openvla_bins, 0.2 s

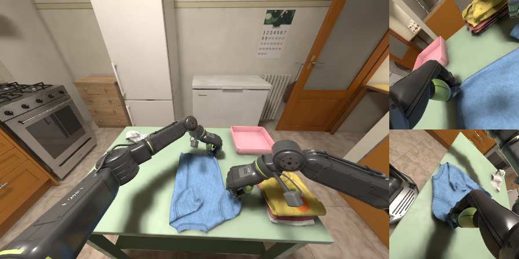R 148 231 452, 8 81 58, -99 -1 16, 0, tips 14 50 122, 22 47 125, 4 49 125, -13 47 122, -28 49 109. L 103 127 656, 14 80 58, -99 15 4, 0, tips 15 -40 124, 22 -51 126, 3 -46 125, -12 -47 121, -28 -49 109. Base. Camera 1311, 0 -81 -58

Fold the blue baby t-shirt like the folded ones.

115 119 121 128 131 124 0 128 128 128 128 128 128 128 128 128 128 128 128 128 128 128 125 123 124 128 133 121 0 128 128 128 128 128 128 128 128 128 128 128 128 128 128 128 128 128 128
